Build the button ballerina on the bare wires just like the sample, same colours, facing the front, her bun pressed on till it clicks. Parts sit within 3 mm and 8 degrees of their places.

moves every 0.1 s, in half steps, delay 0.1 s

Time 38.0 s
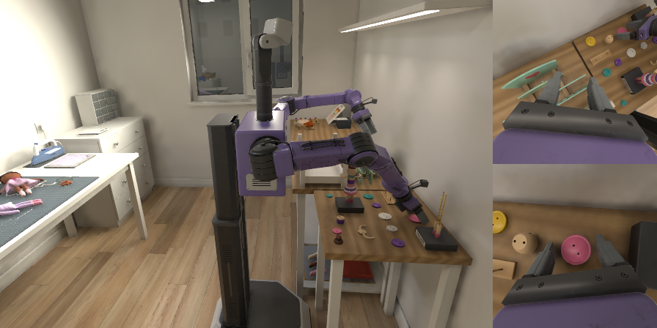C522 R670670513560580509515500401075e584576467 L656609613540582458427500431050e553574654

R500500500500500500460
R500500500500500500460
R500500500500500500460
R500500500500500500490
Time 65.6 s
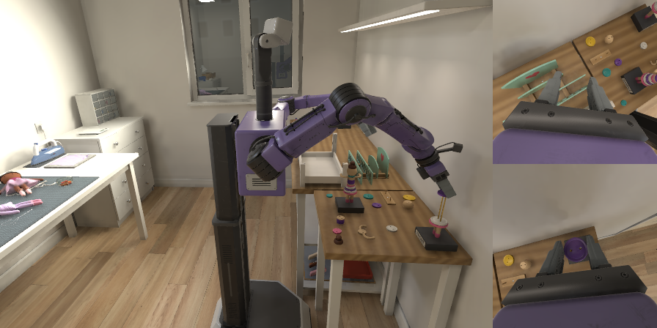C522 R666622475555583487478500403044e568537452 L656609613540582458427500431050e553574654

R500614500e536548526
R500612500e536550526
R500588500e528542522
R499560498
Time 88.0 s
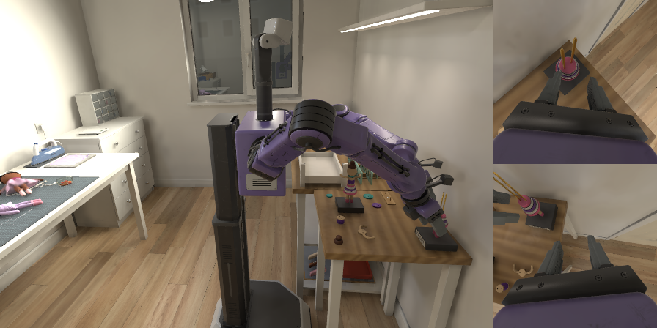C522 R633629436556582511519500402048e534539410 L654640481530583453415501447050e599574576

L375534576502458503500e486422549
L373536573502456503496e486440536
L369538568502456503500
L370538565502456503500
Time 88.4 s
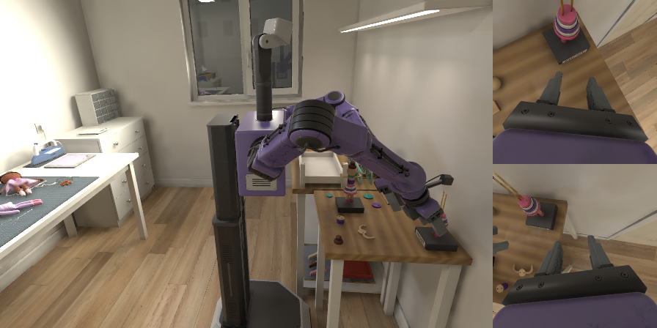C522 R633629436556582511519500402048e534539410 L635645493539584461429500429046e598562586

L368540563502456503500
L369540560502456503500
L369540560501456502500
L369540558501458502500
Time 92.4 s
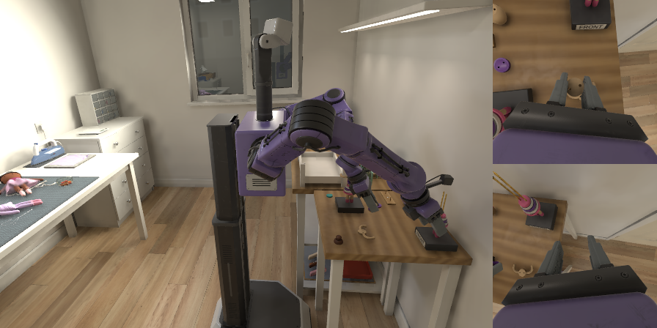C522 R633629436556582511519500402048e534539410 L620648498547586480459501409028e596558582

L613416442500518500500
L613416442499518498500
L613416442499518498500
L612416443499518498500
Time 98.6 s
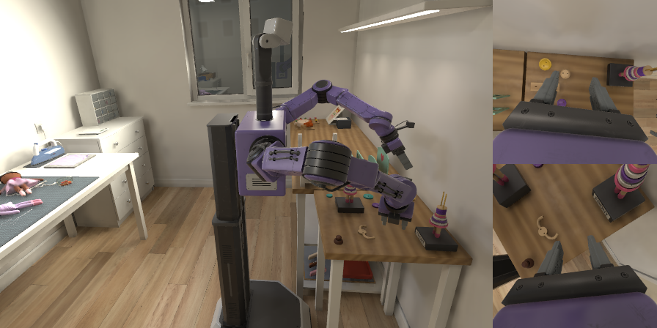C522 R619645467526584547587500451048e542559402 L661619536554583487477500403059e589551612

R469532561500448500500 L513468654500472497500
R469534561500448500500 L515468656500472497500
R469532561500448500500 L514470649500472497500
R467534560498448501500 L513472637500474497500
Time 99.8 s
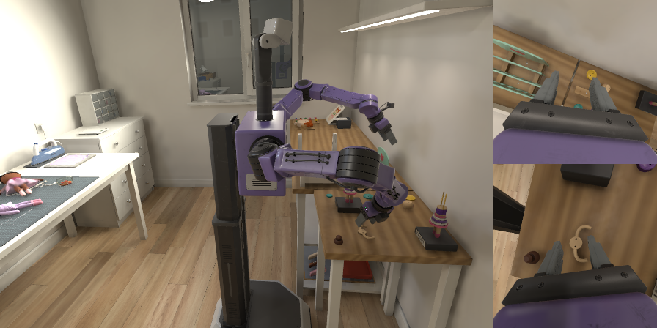C522 R605660493486586550596500528048e563568415 L665609582557582503507499400059e572552636

L500500500
hold
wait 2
Re498508497
R500500500e492530486
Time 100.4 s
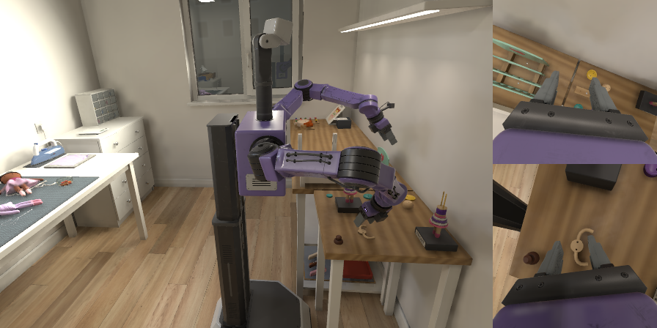C522 R605661495484586549595500531048e564569416 L665609582557582503507500400059e572552636

Re484550474
Re483564473
Re479572471
Re478572476 Le500500500
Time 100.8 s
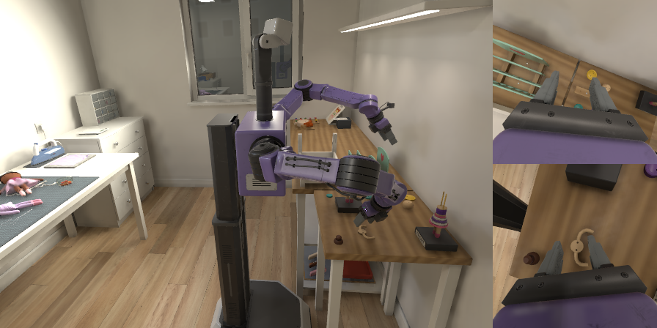C522 R604661495484586549595500531048e563574413 L665609582557582503507499400059e572552636

Re479560481
hold
L500498500
hold
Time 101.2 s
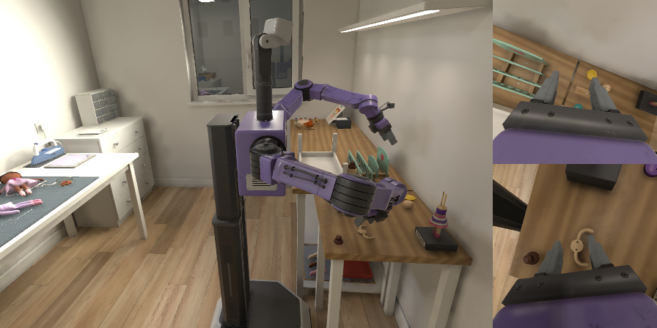C522 R605661495484586549595500531048e560584410 L665609582557582503507500400059e572552636

hold
R498516504
R499534508
R497550510
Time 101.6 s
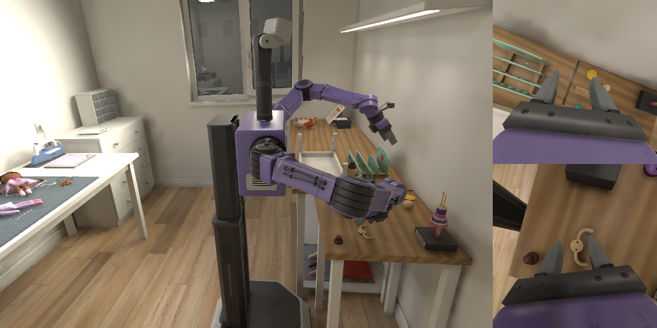C522 R604662495484586549595500531048e560585410 L665609582557582503507500400059e572552636

R497554510
R497544507
R498530504
R501516502499500498500
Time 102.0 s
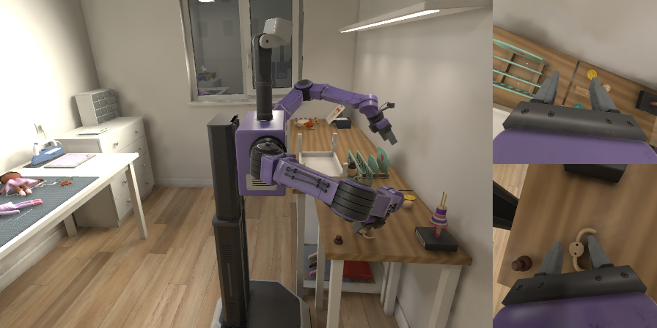C522 R604669496484585549595500531048e561588412 L665609582557582503507500400059e572552636

R500506500
hold
R500500500500500500460
R500500500500500500460
R500500500500500500460
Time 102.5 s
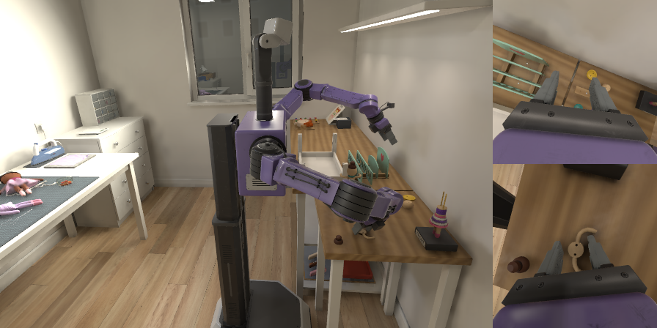C522 R604671496484586549595500531048e562589413 L665609582557582503507500400059e572552636

hold
hold
R500500500500500500468
hold
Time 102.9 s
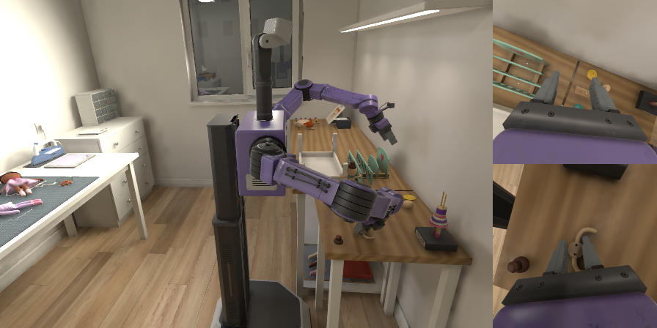C522 R604671496484586549595500531030e562589413 L665609582557582503507500400059e572552636

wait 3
R507482500500512500500
R516466498500524500500
R528456498500538500500
R532460497500546500500
R537464496500550500500
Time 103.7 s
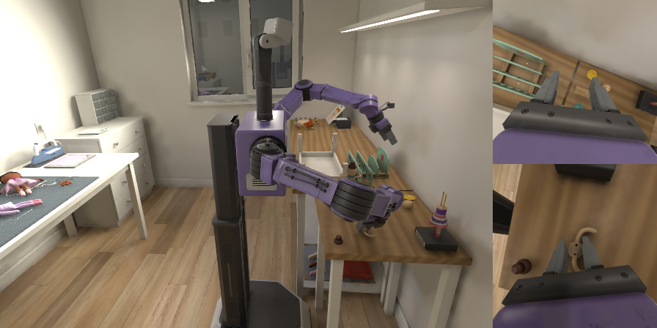C522 R606667496489586550598500522030e560588411 L665609582557582503507500400059e572552636

R538470495500552500500
R540470494500552500500
R537472494500552500500
R537472494502554499500
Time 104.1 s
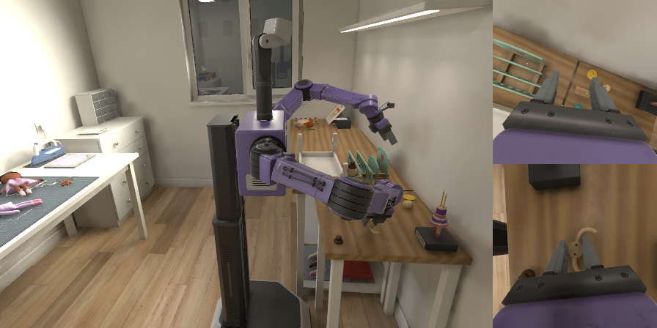C522 R612662496503586551600500494030e558585409 L665609582557582503507500400059e572552636

R537472494502554499500e489494491
R537470494502554499500e494488495
R537470494500554500500e495490496
R537470491500554500500e500484500
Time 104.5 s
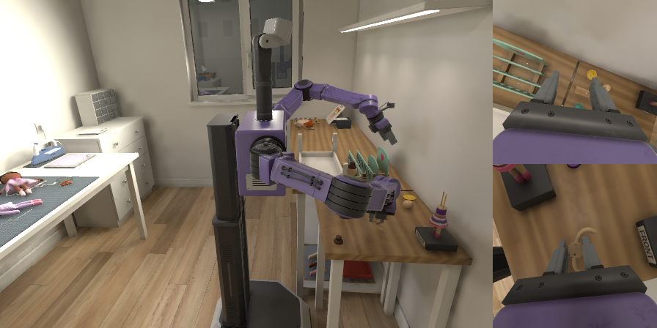C522 R618657495518586548594500466030e557583407 L665609582557582503507500400059e572552636

R537472491500554500500
R537472491500552500500
R536472489500552500500
R536470489500554500500
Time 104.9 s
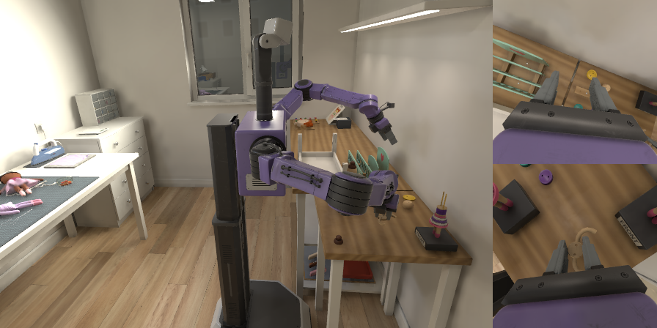C522 R624653493531586541580500441030e557581408 L665609582557582503507500400059e572552636

R535470490500554500500
R535472490500554500500
R535472490500554500500
R535472490500554500500
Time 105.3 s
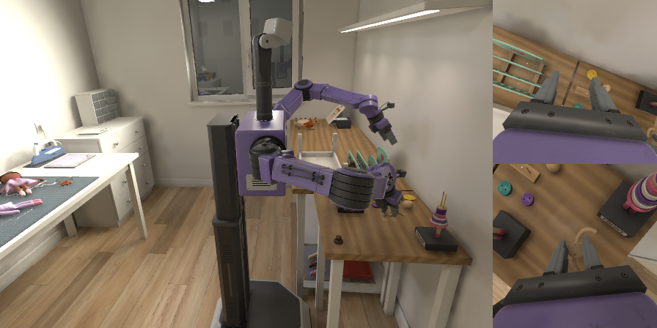C522 R629648492541586531560500420030e559579409 L665609582557582503507500400059e572552636

R534470489500554500500
R534470489499552498500
R532470487499552498500
R532472487500552500500
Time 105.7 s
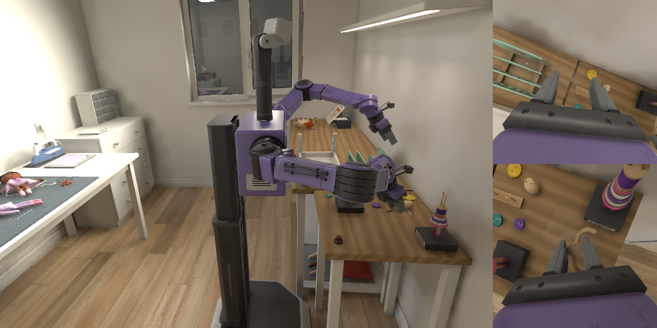C522 R635644490548586518535500406030e562576413 L665609582557582503507500400059e572552636

R532472487500554500500
R532472487500554500500
R531470488500554500500
R531470488500554500500
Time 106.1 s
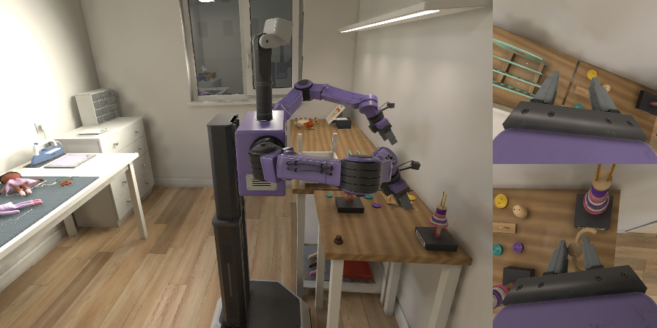C522 R640640488551586504507500400030e566573418 L665609582557582503507500400059e572552636

R529470489500552500500
R529470489499552498500
R528472488499552498500
R528472488499554498500
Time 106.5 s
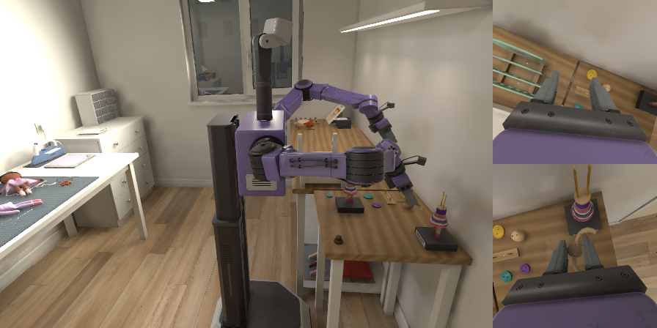C522 R645635486550586489478501403030e571570424 L665609582557582503507500400059e572552636

R528472488500554500500
R526472489500552500500
R526472489500552500500
R525470490500552500500
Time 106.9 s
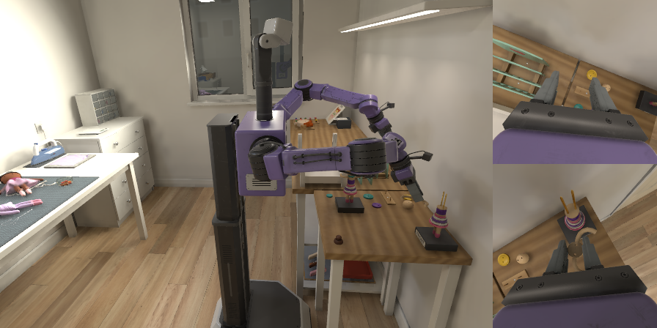C522 R649631484545586475450500413030e575567432 L665609582557582503507500400059e572552636

R526470492500554500500
R526470492500554500500
R526472492500552500500
R525472490500552500500
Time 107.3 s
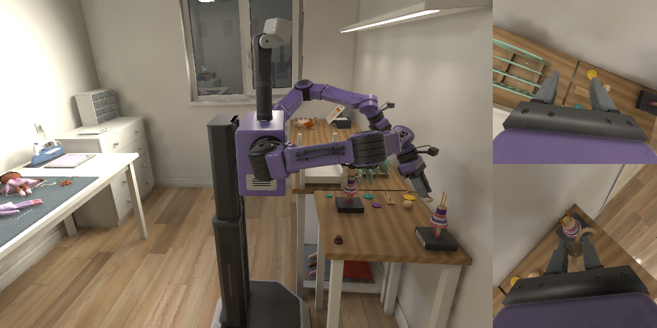C522 R653626482536586463428500431030e578565441 L665609582557582503507500400059e572552636

R525472490500552500500
R523470491500552500500
R524470493500552500500
R523472494497548500500
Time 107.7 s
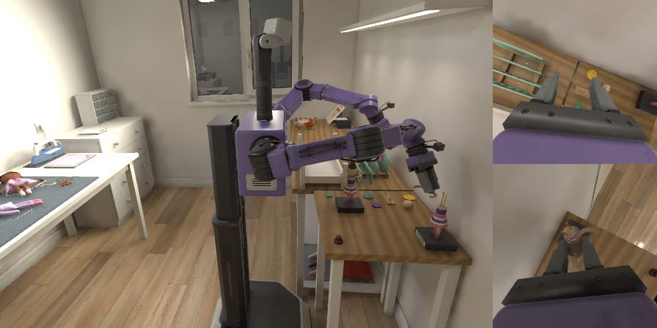C522 R657622481523586455411500454030e581564452 L665609582557582503507500400059e572552636

R520476493497544500500
R515482497499534498500
R509486496500524500500
hold
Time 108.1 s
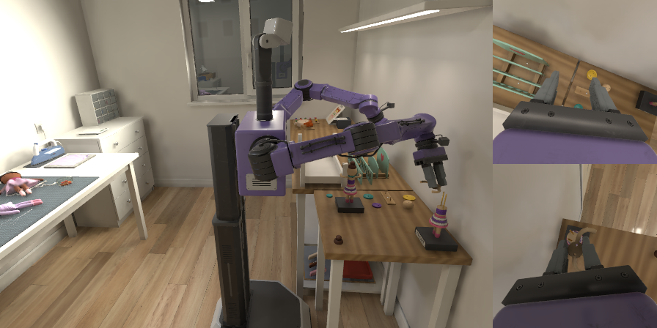C522 R661618480511586450403500478030e582566464 L665609582557582503507500400059e572552636

R502496499500506500500
hold
hold
hold
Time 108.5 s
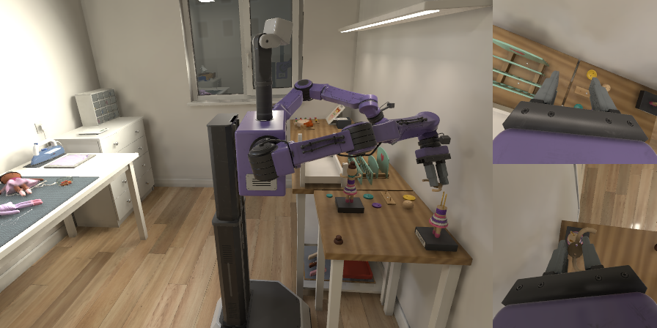C522 R661617480508586449401500483030e583567468 L665609582557582503507500400059e572552636

R506500488
R510502476
R517504461500498500500
R519508457
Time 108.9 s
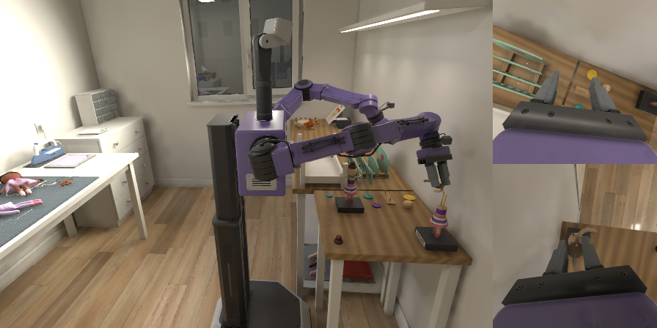C522 R662617478509586449401500483030e583567468 L665609582557582503507499400059e572552636

R515514465
R508516480
R504516492
R502512499
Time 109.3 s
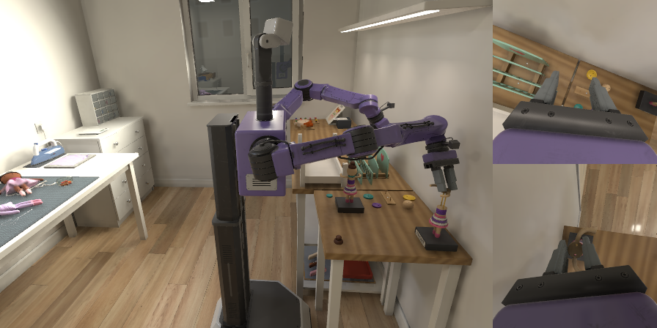C522 R664619473509586449402500483030e583569466 L665609582557582503507500400059e572552636

hold
hold
hold
hold
R498516501
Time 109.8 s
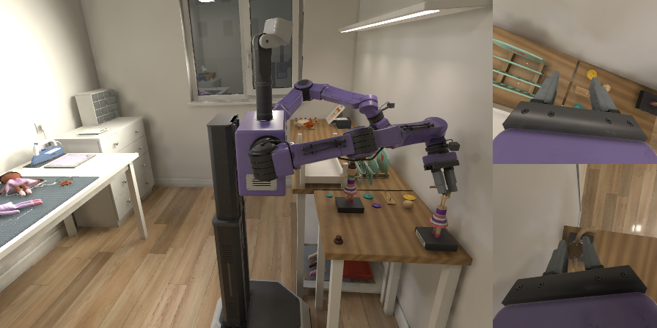C522 R665620473509586449402500483030e583570466 L665609582557582503507500400059e572552636

R498536501
R500560500
R500574500
R500564500
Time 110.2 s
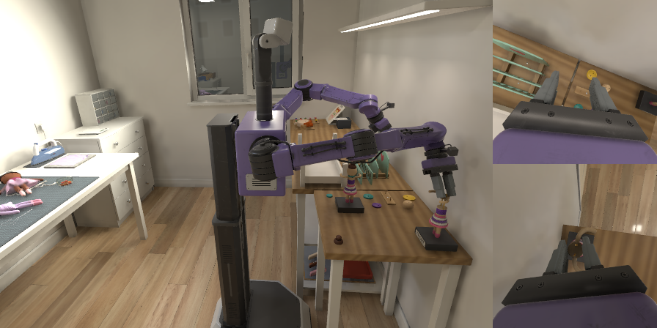C522 R664626473509586449402500483030e583572466 L665609582557582503507500400059e572552636

R500546500
R500524500
hold
hold
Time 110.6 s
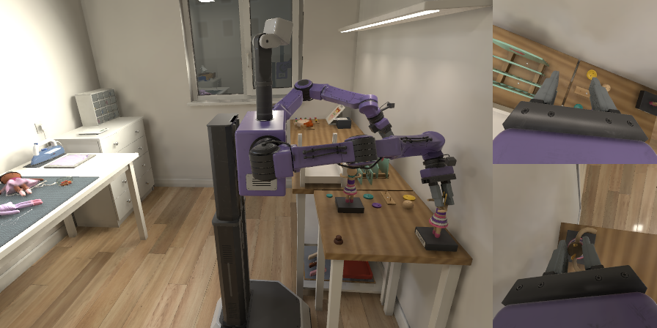C522 R665633473509586449402500483030e584576466 L665609582557582503507500400059e572552636

hold
hold
R497500500500500500518
hold
hold
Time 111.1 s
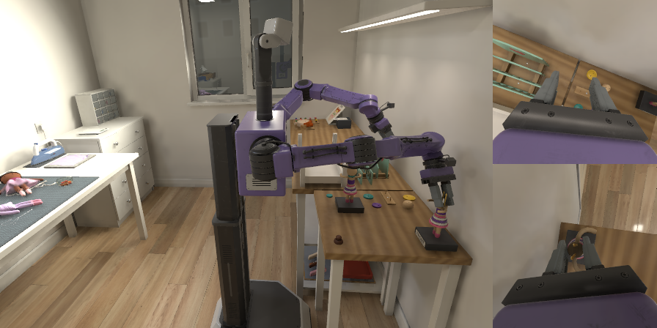C522 R664634473509586449402500482045e584576466 L665609582557582503507500400059e572552636

hold
R498494501
R498486504500498500500
R489474515500492500500
R474462533500484500500
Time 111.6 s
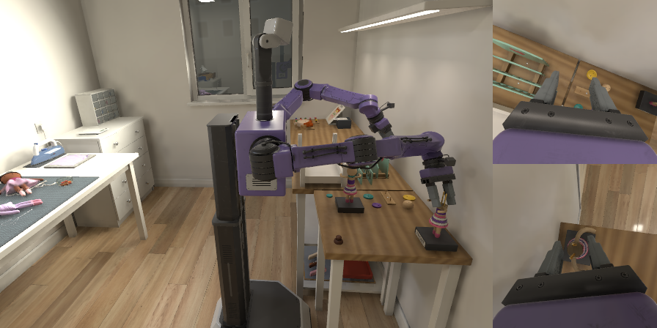C522 R664633473509586449402500482048e584576465 L665609582557582503507500400059e572552636

R456456555499474498500
R438454578499466498500
R423456596497458500500
R414460607497452500500e488452472
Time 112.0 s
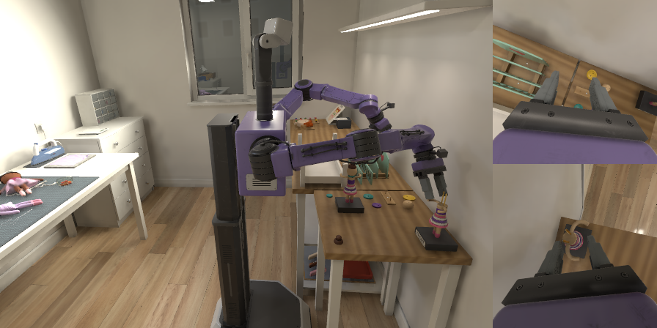C522 R659627480515585450404501471048e583569459 L665609582557582503507500400059e572552636

R410462612497450500500e488458484
R409464613497450500500
R406466613497450500500
R406466613497448500500
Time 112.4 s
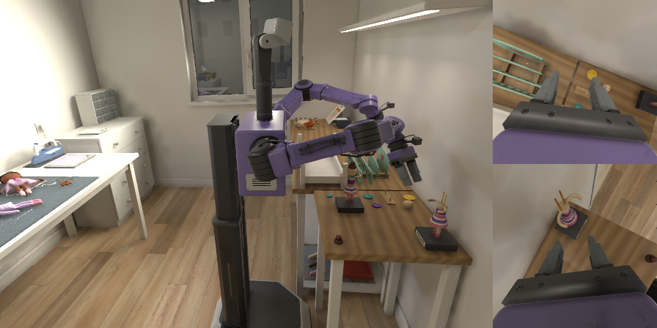C522 R646621497529584455415501447048e581561455 L665609582557582503507500400059e572552636

R404466614497448500500
R404466614499448498500
R404468614499450498500
R404468614500450500500
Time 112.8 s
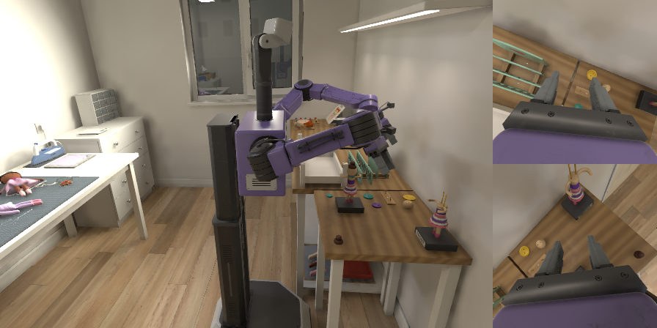C522 R631615515541583463433500426048e579556457 L665609582557582503507500400059e572552636

R405472616499450498500
R406478617499448498500
R408490619499448498500
R410502622499448498500
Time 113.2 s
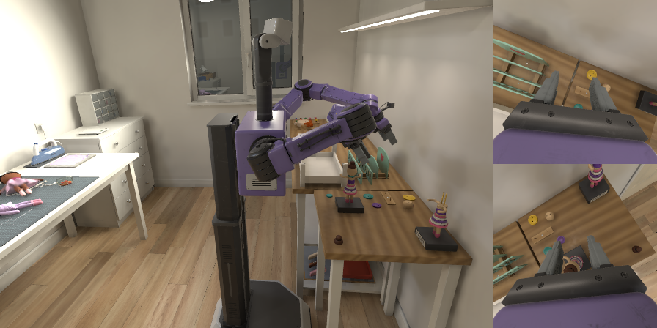C522 R616611533551583475455500410048e578552464 L665609582557582503507500400059e572552636

R415520619499450498500
R423538613499450498500
R437560601500450497500
R452584585502448499500
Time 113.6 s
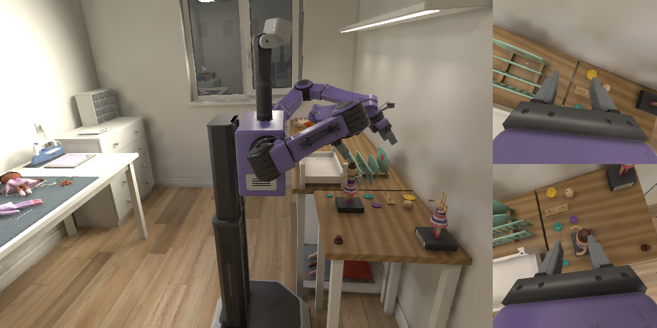C522 R602613551556582489482499402048e577553475 L665609582557582503507500400059e572552636

R467608567502448499500
R480628551502448499500
R488640542503448498500
R492646537503448498500
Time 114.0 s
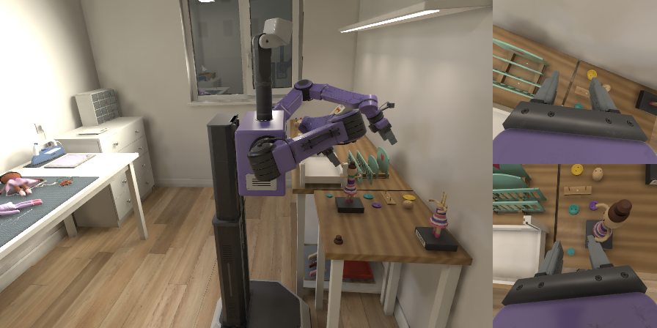C522 R596627564558581505509499400048e579562481 L665609582557582503507500400059e572552636

R493642535503450498500
R492632530500454497500
R494610523500462497500
R494582516502472499500
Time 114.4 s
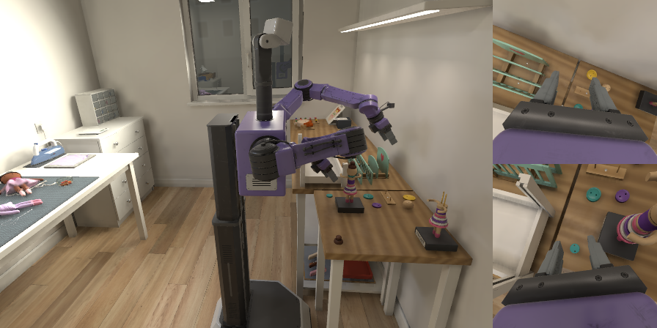C522 R595649570556580521536500407048e582575482 L665609582557582503507500400059e572552636

R497554510502482499500
hold
hold
hold
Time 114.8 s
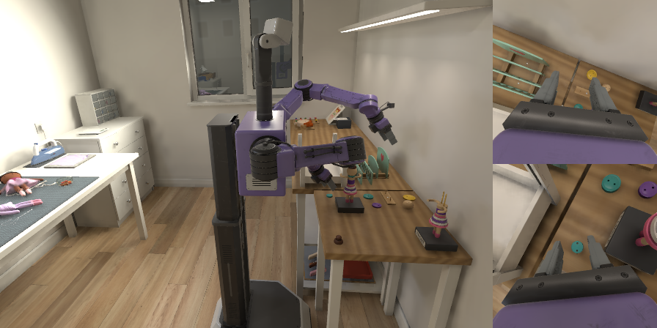C522 R594660572553580529547500412048e582582482 L665609582557582503507500400059e572552636

hold
hold
R497500500500496500497
R494502499500490500500
R486504498500482500496
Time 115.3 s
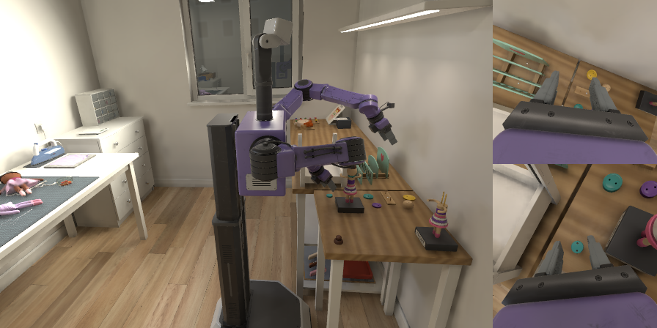C522 R594660572553580529548500412045e582582481 L665609582557582503507500400059e572552636

R480506497500472500494
R474508494500462500500
R468510493500456500500
R468510493500456500500
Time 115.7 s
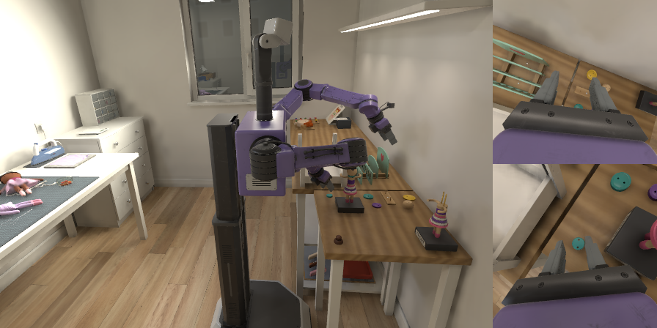C522 R591661572549580535559500419039e583582478 L665609582557582503507500400059e572552636

R469510495500460500500
R476508497500468500500
R483506497501476502500
R489502498
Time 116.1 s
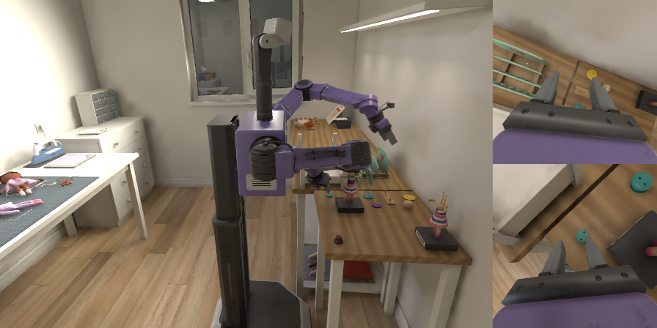C522 R587663571540580545575500434039e584583473 L665609582557582503507500400059e572552636

hold
R497500500
hold
hold
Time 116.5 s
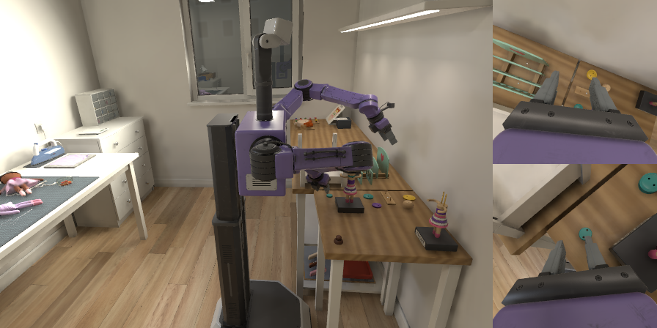C522 R585663571537580548579501439039e584583471 L665609582557582503507500400059e572552636

R510502498
R519504496
R530510498499500498500
R534514500
R533520506
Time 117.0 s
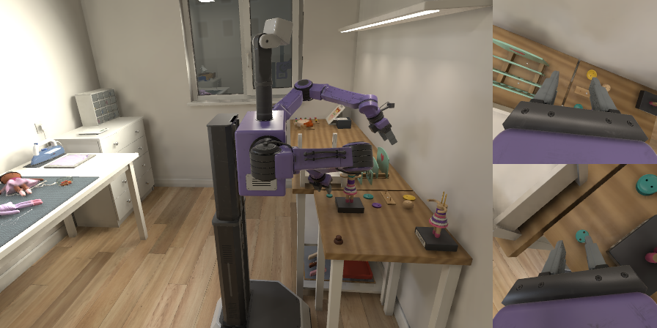C522 R588664570537580548579500439039e584583470 L665609582557582503507500400059e572552636

R529522509
R524524513
R522524514
R518522512
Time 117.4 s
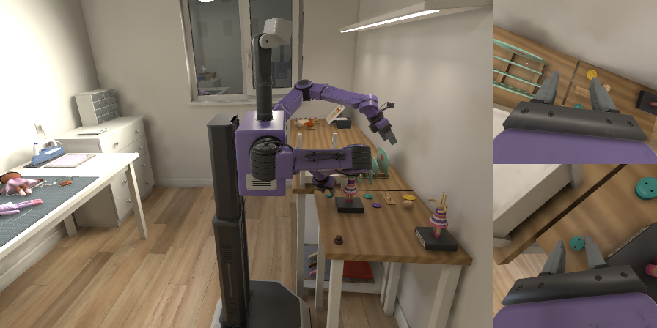C522 R593668572537580548579500439039e584585471 L665609582557582503507500400059e572552636

R514518510
hold
hold
hold
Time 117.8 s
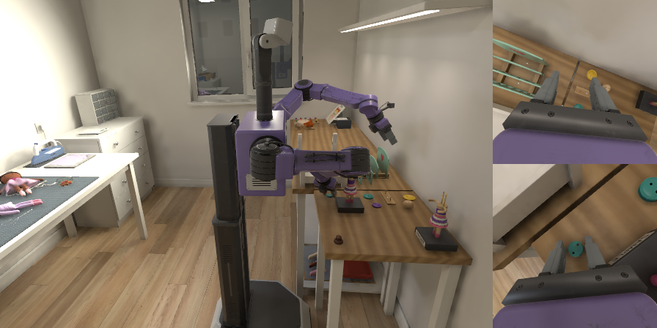C522 R595670573537580548579500439039e583588473 L665609582557582503507500400059e572552636

R500500500500500500461
hold
hold
hold
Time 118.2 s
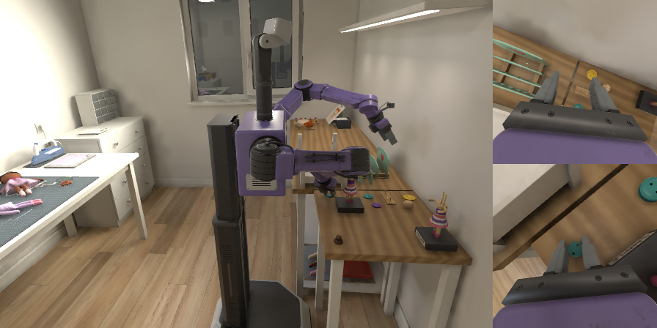C522 R595670573537580548579500439028e583588473 L665609582557582503507500400059e572552636

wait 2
R496496498
R492490496
R485480489
R477468482
R473460468500504500500
